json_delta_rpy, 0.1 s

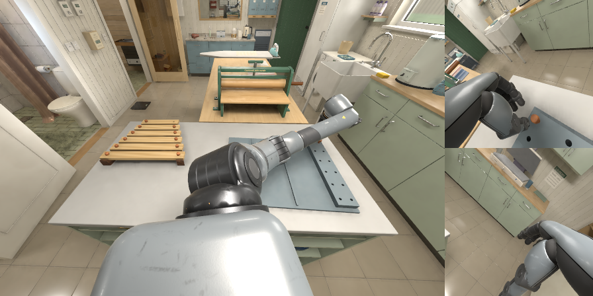R 585 -68 337, 0 0 -100, 100 0 0, 96, tips 17 -13 122, 29 106 123, 6 107 125, -18 107 121. L 654 621 99, 1 -2 -100, -64 -77 0, 22, tips 17 -28 123, 25 -66 124, 6 -66 124, -13 -40 66. Base. Head 83 45. Camera 60 81 586, 9 70 -70, 99 -12 0

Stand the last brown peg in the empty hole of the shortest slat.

{"left": {"position": {"x": 0.3, "y": -1.5, "z": -2.2}, "rotation": {"roll": 0.0, "pitch": 0.3, "yaw": 0.0}, "grip": 0.22}}
